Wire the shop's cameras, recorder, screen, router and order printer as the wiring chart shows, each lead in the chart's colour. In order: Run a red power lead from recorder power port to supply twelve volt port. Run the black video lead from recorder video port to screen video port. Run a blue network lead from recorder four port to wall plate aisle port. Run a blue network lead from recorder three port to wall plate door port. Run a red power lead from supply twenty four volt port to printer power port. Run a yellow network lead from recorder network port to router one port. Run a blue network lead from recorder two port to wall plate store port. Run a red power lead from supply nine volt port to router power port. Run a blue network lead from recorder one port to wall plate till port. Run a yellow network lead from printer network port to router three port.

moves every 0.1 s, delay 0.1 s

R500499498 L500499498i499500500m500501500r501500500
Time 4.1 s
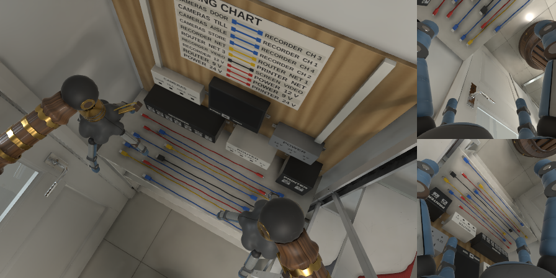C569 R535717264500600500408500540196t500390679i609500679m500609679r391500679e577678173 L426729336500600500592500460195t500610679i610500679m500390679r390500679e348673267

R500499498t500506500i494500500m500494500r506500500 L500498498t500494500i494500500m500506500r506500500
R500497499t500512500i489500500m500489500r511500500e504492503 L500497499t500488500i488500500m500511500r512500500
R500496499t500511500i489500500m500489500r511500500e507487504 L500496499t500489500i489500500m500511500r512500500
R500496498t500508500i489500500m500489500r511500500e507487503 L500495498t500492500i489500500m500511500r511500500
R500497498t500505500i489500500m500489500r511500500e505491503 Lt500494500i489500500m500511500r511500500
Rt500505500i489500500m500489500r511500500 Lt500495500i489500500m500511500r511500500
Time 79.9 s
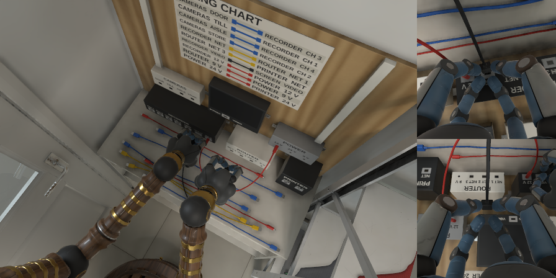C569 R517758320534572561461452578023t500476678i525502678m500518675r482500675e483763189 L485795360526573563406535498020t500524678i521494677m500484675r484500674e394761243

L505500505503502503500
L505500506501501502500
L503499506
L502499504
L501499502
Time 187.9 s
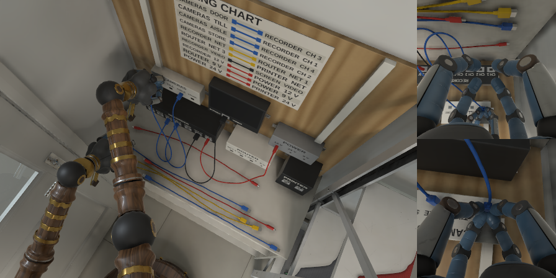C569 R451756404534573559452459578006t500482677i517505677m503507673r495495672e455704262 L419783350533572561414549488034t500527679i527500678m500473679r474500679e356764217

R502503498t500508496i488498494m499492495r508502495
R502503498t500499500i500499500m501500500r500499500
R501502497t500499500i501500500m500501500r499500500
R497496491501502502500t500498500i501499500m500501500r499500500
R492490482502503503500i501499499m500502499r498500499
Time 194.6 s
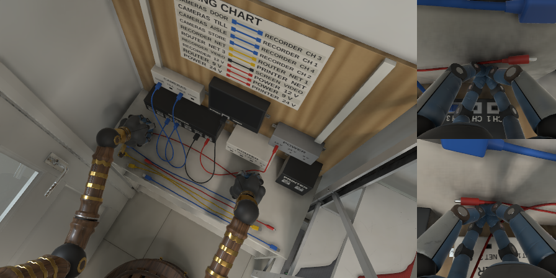C569 R542812326514579560444456570000t500491680i511501680m500510681r489500680e486762190 L435812383534578552411544492000t500508679i512500679m501490679r489498680e391761244

R490502483498500500500 L496501491m499518490
R491502483498500501500 L496501491498500501500t500489494r519501490
R491502484498500501500 L497501491498500501500i484501491
R490502485497500501500 L497501492498500501500t500488494r519502489
R492499487 L497499493498501501500
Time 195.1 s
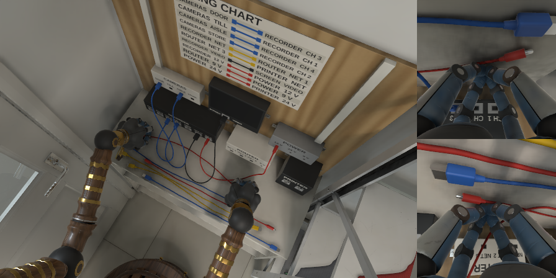C569 R537812318514580558444458571000t500491680i511501680m500510681r489500680e484764182 L433812379532580550410542490000t500508680i512500679m501490680r489498681e389762242

R494496490 L498496495
R497491495 L500490498500500500500t500488493
R499485498501500500500 L500485499501500499500
R499482498503500499500 L499483497502500498500
R498484496504500499500 L498483496503500498500
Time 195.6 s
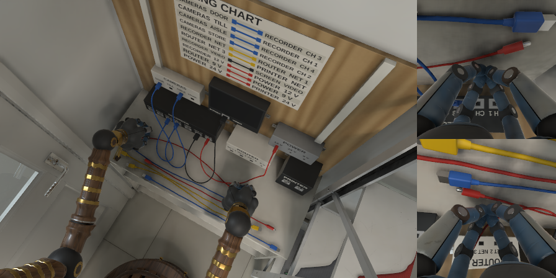C569 R534808314513581557444459572000t500491680i511500680m500510681r489500680e484764179 L432808378532581549410541490000t500508680i512500680m501490680r489498681e388763241

R498490496 L499489497503500499500
R500496498 L499496498
Rt500509495i486500493m500486492r513500493 Lt500491495i487500493m499515492r516502492
Rt500504497i493500496m501492495r507500496 Lt500495497i493500496m499508496r509501495
Rr507501496 Lm500508496
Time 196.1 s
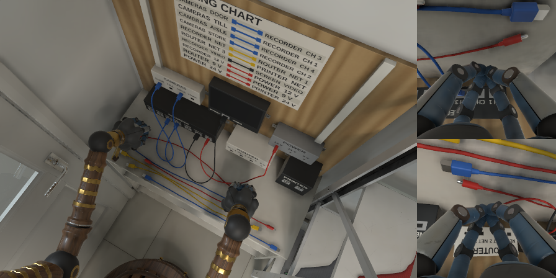C569 R534804313514579560444457570000t500491680i511500680m500510681r489500680e483765176 L432804377533579552410543492000t500508680i512500680m501490680r489498681e386763239

Lt500495497i493500496r509501495
R499499497m500492496r507500496
R499499497i493500496 L499498498i493500496r509500495
hold
hold
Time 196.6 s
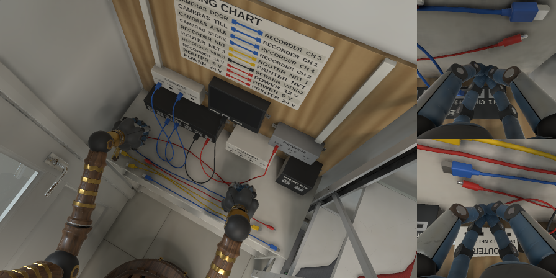C569 R534804313514579560444457571001t500490680i512500680m500510681r488500680e483765176 L432804376533579552410543492000t500509680i513500680m502490681r489498681e386763239

hold
R499498499500503500500t500503498i495499497m500494496r505500497 L500498498500496499500t500497497i495500497m500506496r507500496
R498496498500508501500t500497499i501499498m500501498r499500498 L499496497499492499500t500503498i500500498m500499497r500500497
R497494497500511501500t500491499i507499499m500509499r493500499 L498494496499489499500t500511499i506500499m500491498r492500498
R497493497500514502500t500490499i509500499m500511499r491500499 L499493495499486499500t500512499i508500499m500489499r490500499
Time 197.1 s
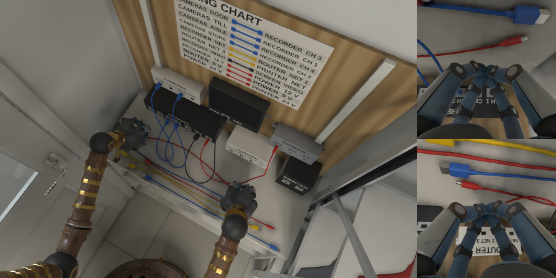C569 R533803312518579558450456575005t500487679i513499679m500511679r487500679e483765176 L431803376530579554412544484003t500511679i514500679m502488679r488498680e385763238

R497493497500516502500t500493500m500509500 L499493494498484499500t500508500m500491500
R497493498500517502500i504500500r496500500 L499493495498483499500i504500500
R496493498500518502500m500501500 L499493495498482499500i501500500m499499500r499501500
R496492498500518502500t500501500 L498492494498482498500
R496492497500518502500i499500500r501500500 L499492494499482498500t500499500
